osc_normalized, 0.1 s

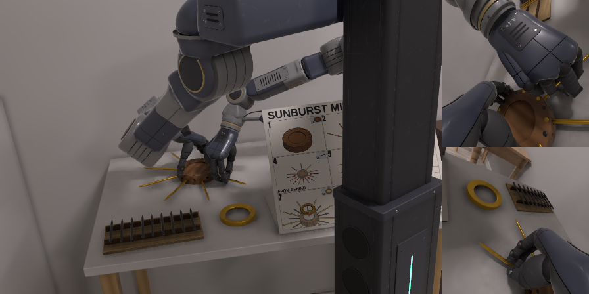R 472 -21 821, 2 1 -100, -32 95 0, 1, tips 15 39 124, 23 54 125, 6 55 125, -10 42 56, -22 42 51. L 574 12 830, 1 0 -100, -14 99 0, 96, tips 15 19 120, 22 -111 121, 4 -110 123, -13 -105 122, -28 -103 103. Base. Camera -626 634 1479, 79 -47 -40, -54 -84 -9

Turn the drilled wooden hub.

[0.004, -0.001, -0.004, 0.000, 0.000, 0.000, 1.00, 0.000, 0.000, 0.000, 0.000, 0.000, 0.000, 0.000, 0.000, 0.000, 0.000, 0.000, 0.000, 0.000, 0.000, 0.000, 0.000, 0.000, 0.000, 0.000, 0.000, 0.000, -1.00, 0.000, 0.000, 0.000, 0.000, 0.000, 0.000, 0.000, 0.000, 0.000, 0.000, 0.000, 0.000, 0.000, 0.000, 0.000, 0.000, 0.000, 0.000]
